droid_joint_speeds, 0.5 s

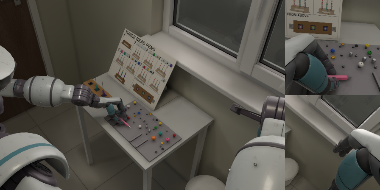R joints 60 105 -19 110 97 -61 16, 594 -582 1175, 0 0 -100, 100 0 0, 119, tips 21 -14 152, 30 130 154, 6 130 155. L joints 68 51 -65 111 33 -41 83, 693 79 747, 2 -59 -81, -100 -6 2, 0, tips 22 -44 153, 25 -71 155, 9 -54 85. Torso joints 415. Base. Camera -16 -640 1823, 57 47 -67, 64 -77 0

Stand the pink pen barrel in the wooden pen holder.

[0.00, 0.00, 0.00, 0.00, 0.00, 0.00, 0.00, 0.00, 0.000, 0.000, 0.000, 0.000, 0.000, 0.000, 0.000, 0.000, 0.000, 0.05, 0.03, 0.02, 0.07, 0.06, -0.06, -0.02, 1.00, -0.001, 0.007, 0.002, -0.001, -0.005, 0.001, 0.000, -0.002, -0.003, 0.000, 0.000, 0.000, 0.000]
